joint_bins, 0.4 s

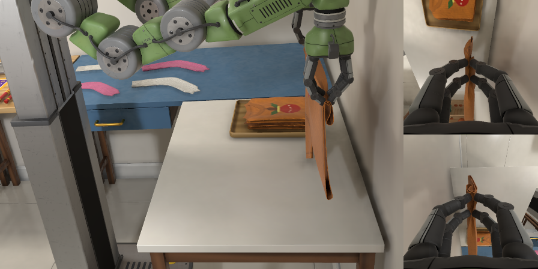R joints 12 52 48 16 114 156 -79, 656 -316 1129, 1 0 -100, -100 -1 -1, 2, tips 18 -5 146, 18 13 146, -18 8 147, -18 -8 147. L joints -16 54 42 21 111 158 -53, 652 40 1129, 1 0 -100, 100 1 1, 0, tips 18 5 147, 18 -12 147, -18 -10 148, -18 7 147. Torso joints 734. Base. Camera 532 -1261 1562, -14 87 -48, 99 10 -9

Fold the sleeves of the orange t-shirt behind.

130 78 176 132 121 135 119 0 128 128 128 128 128 128 128 128 128 128 128 128 125 77 181 127 123 133 127 0 128 128 128 128 128 128 128 128 128 128 128 128 132 128 128 128
